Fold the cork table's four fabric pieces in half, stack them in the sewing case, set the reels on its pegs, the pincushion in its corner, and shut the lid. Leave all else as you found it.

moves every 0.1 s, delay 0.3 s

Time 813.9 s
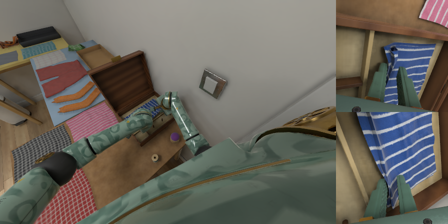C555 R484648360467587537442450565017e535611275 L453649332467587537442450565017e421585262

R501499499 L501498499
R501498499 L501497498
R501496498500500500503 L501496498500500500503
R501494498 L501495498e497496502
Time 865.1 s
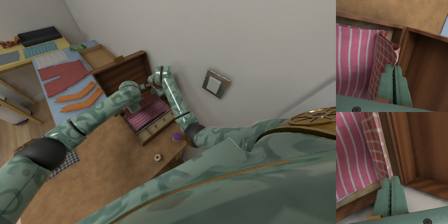C555 R475625374466586537442450564002e526602294 L443626346466586537442450564002e418575269

R511512489498500499500 L510512488498500498500
R510512489498500498500 L509512489498500498500
R509512490498501498500 L509512490
R508511492498501498500 L508510491498500499500
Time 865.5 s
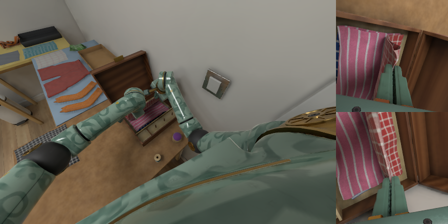C555 R479630369468588535441453565002e530605289 L448632341468588535441453565002e419579267

R508510492 L507509492498500498500
R508509492499500499500 L507510492498500498500
R507509492498500498500 L507509492
R507509492498500498500 L506509492499500499500
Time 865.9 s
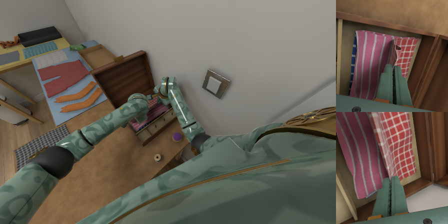C555 R483635365470590532440456567002e532607286 L452637337470590532440456567002e421582265

R507509493498500498500 L506509493498500498500
R506508494 L505508493498500498500
R505508494498500499500 L505508494498500499500
R504507495498500498500 L504507495498500499500
